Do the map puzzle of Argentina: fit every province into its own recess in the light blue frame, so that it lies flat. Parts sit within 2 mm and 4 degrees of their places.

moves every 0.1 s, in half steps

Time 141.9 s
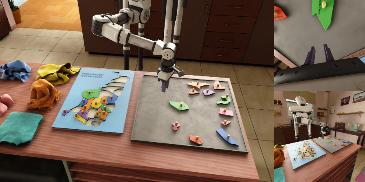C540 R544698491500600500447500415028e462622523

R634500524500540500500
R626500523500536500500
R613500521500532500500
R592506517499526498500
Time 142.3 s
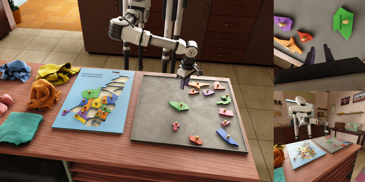C540 R570698495499600501427500431028e484622513

R572512515499522498500
R547514510500514500500
R529512504500508500500
R514508501
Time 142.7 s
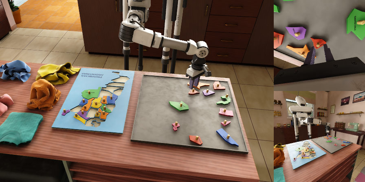C540 R581700497499600501420499440028e494624511

hold
hold
hold
R500512500
R500524500
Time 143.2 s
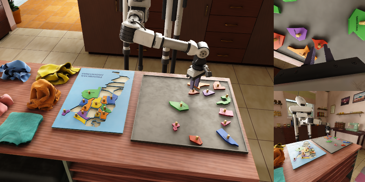C540 R582701497499600500420500440028e495624511

R500530500
R500524500500500500472
R500516500
R500508500
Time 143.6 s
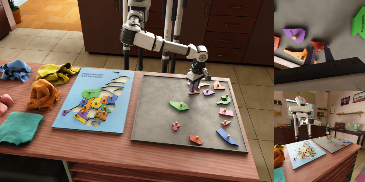C540 R582706497499600500420500440021e495627510

hold
hold
hold
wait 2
R490478498500502500500
